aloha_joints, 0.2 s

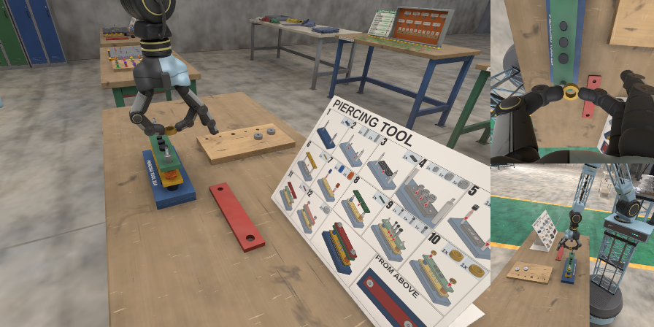R joints 29 35 -4 136 12 8 15, 435 -240 178, 2 -3 -100, 52 -85 3, 23, tips 0 -27 158, 30 95 176, 0 20 160, -30 97 175. Torso joints 735. Base. Camera -144 -483 471, 84 9 -54, 11 -99 1
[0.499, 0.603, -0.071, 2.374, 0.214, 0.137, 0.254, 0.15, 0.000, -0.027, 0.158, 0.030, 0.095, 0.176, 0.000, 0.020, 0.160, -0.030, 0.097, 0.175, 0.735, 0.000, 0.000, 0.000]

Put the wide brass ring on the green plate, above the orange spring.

[0.532, 0.602, -0.058, 2.421, 0.209, 0.099, 0.236, 0.06, 0.000, -0.023, 0.156, 0.030, 0.095, 0.176, 0.000, 0.014, 0.158, -0.030, 0.094, 0.176, 0.735, 0.000, 0.000, 0.000]
